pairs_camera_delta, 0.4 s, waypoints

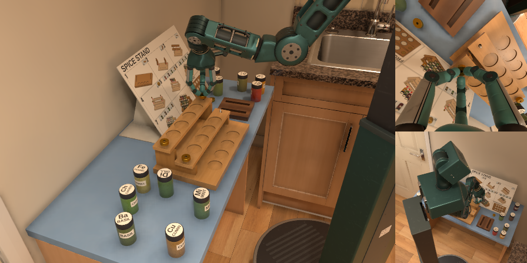R 15 -140 1150, 3 82 57, -9 57 -82, 10, tips 0 -12 153, 12 7 153, -12 7 153. Base. Camera 680, -3 -82 -57

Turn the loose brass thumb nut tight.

position x=+3 y=-1 z=-1 rotation rx=-1.2 ry=-42.5 rz=-29.4 grip=+1 thumb thumb_x=+0 thumb_y=+1 thumb_z=-1 index index_x=+0 index_y=+0 index_z=+0 middle middle_x=+0 middle_y=+0 middle_z=+0 | base forward=+0 left=+0 turn_left=+0.0
